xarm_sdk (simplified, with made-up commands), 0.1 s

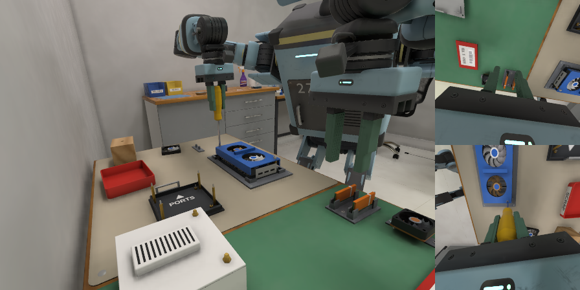R 424 -215 177, 1 2 -100, 99 -13 1, 27. L 578 177 145, 0 -1 -100, -35 -94 1, 33. Base. Camera 912 239 274, -69 -65 -32, -67 74 -6
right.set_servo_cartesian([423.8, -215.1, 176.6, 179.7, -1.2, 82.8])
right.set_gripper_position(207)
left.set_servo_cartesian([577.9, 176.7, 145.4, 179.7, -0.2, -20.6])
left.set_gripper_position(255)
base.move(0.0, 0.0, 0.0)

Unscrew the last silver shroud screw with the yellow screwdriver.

right.set_servo_cartesian([424.0, -215.7, 174.6, 179.8, -1.0, 112.9])
right.set_gripper_position(0)
left.set_servo_cartesian([578.2, 176.4, 145.9, 179.7, -0.2, -20.6])
base.move(-0.1, 0.0, 0.0)
